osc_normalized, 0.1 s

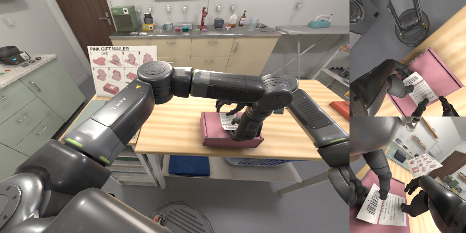R 553 -3 948, -3 34 -94, -9 93 34, 33, tips 15 24 124, 24 71 125, 6 71 125, -10 40 66, -22 39 60. L 476 -54 947, 63 21 -74, 71 23 67, 19, tips 15 -30 124, 24 -64 125, 6 -63 123, -10 -41 63, -22 -39 57. Base. Head 24 44. Camera 99 32 1354, 61 29 -74, 41 -91 -3

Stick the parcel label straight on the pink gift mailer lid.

[0.000, 0.000, 0.000, 0.000, 0.000, 0.000, 0.07, 0.000, 0.000, 0.000, 0.000, 0.000, 0.000, 0.000, 0.000, 0.000, 0.000, 0.000, 0.000, 0.000, 0.000, 0.000, -0.074, -0.013, 0.021, 0.006, 0.002, 0.016, 0.49, 0.000, 0.000, 0.000, 0.000, 0.000, 0.000, 0.000, 0.000, 0.000, 0.000, -0.001, 0.007, 0.000, 0.000, 0.000, 0.000, 0.000, 0.000, 0.000, 0.000]
